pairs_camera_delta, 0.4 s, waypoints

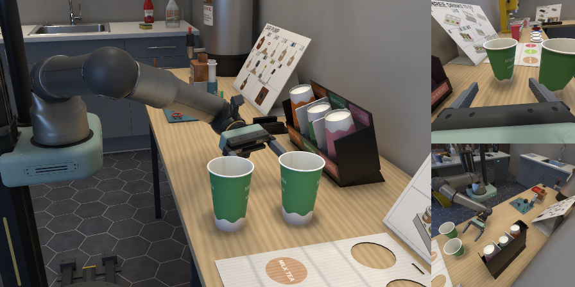R 116 50 968, 51 60 -62, -85 21 -49, 107. Camera 502, 0 -92 -39

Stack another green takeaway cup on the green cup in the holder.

position x=+24 y=+33 z=-28 rotation rx=-4.3 ry=+0.5 rz=-2.3 grip=-4
